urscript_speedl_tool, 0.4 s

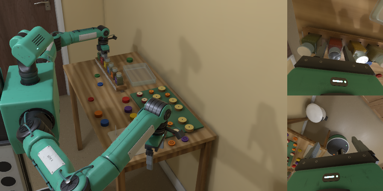R 51 869 909, 0 100 0, -37 0 -93, 110. L -268 1088 2101, -1 100 0, 41 0 -91, 57. Base. Camera 1154, 0 55 83, 100 -1 0

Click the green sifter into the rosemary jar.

speedl(in_tool([0.000, 0.000, 0.000, 0.00, 0.00, 0.00]), a=5) # right
rq_move(0) # right
speedl(in_tool([-0.001, 0.000, -0.100, 0.00, 0.00, 0.00]), a=5) # left
rq_move(124) # left
set_base([0.000, 0.000, 0.000])
